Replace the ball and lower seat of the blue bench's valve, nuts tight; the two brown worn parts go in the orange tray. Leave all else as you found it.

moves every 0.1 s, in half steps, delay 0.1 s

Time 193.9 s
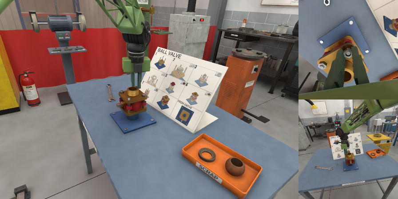C529 R488587426500600500599500511016e458471328

R500502500500558500500
hold
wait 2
R500502500500500500510
R500502500500500500505
hold
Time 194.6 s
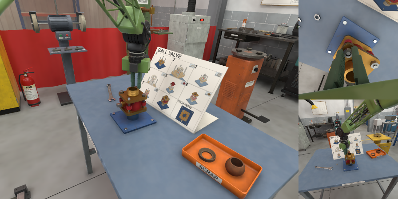C529 R488587426500600500597500477016e458471328

hold
hold
hold
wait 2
R501500504
R511500519
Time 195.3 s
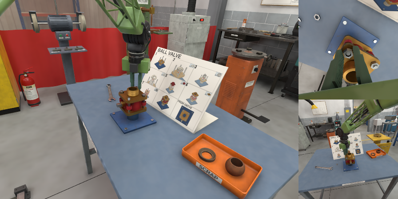C529 R488587426500600500597500478021e458471328

R514500530
R501502523
R486500502
R477498467
R486500446
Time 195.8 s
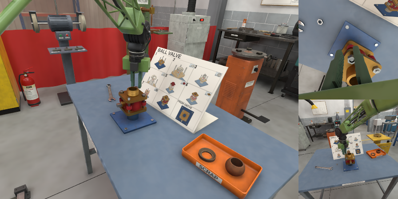C529 R487588428500600500597500478022e457472329

R497500456
R514500491
R523502533
R516502554
R505504543
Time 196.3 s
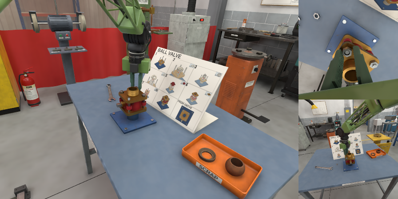C529 R489587428500600499598500478022e459473329

R486502509
R476498468
R484498446
R497500456
R514500491
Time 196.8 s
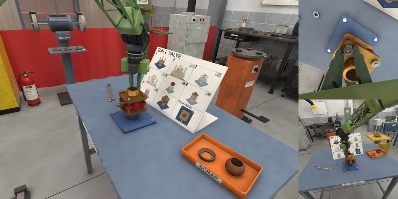C529 R486588423500600500597500478022e457470327

R524502532
R516502554
R505502543
R488502510
R479498468
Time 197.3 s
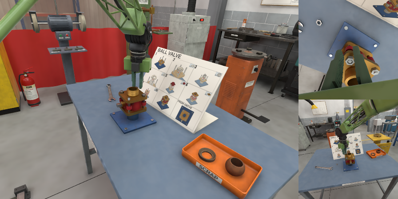C529 R488588430500600499597500478021e458474330

R485500448
R498500457
R514500491
R523502533
R516502554
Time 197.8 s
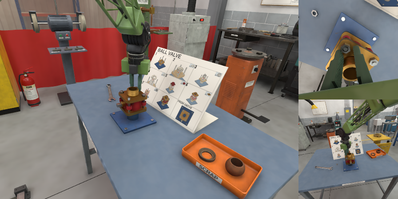C529 R488588425500600500598500478022e458471328

R505504543
R486502509
R479498468
R485498448
R497498456
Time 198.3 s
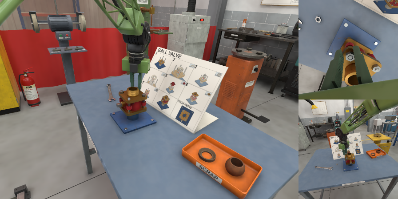C529 R487588424500600500597500478021e457470327

R514500491
R524502532
R516502554
R505504543
R488504510
